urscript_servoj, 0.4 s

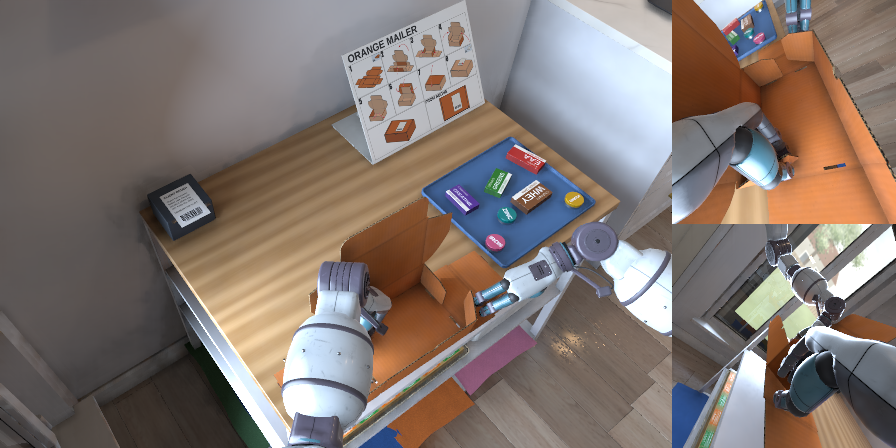R joints 22 34 -8 104 89 -65 -78, 600 -199 841, 32 36 -88, 10 91 41, 24, tips 21 36 153, 30 80 155, 6 79 154. L joints 70 29 -64 82 67 -75 -32, 716 73 822, -6 30 -95, -22 92 31, 0, tips 23 -41 153, 30 -60 153, 6 -59 151. Torso joints 518. Base. Camera 275 486 1996, 48 -37 -79, -60 -80 1
servoj([0.3845, 0.5971, -0.1378, 1.8070, 1.5460, -1.1426, -1.3639]) # right
rq_move(204) # right
set_thumb([0.021, 0.036, 0.153]) # right
set_index([0.030, 0.080, 0.155]) # right
set_middle([0.006, 0.079, 0.154]) # right
servoj([1.2272, 0.5031, -1.1179, 1.4390, 1.1708, -1.3009, -0.5585]) # left
rq_move(255) # left
set_thumb([0.023, -0.041, 0.153]) # left
set_index([0.030, -0.060, 0.153]) # left
set_middle([0.006, -0.059, 0.151]) # left
set_torso([0.518])
set_base([0.000, 0.000, 0.0000])

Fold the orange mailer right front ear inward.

servoj([0.6950, 0.5437, -0.3436, 1.5655, 1.6349, -1.4193, -1.1077]) # right
rq_move(201) # right
set_index([0.030, 0.081, 0.155]) # right
set_middle([0.005, 0.082, 0.154]) # right
servoj([1.2289, 0.4917, -1.1366, 1.4164, 1.1533, -1.3097, -0.5620]) # left
set_thumb([0.024, -0.066, 0.144]) # left
set_index([0.029, -0.047, 0.148]) # left
set_middle([0.006, -0.058, 0.151]) # left
set_torso([0.517])
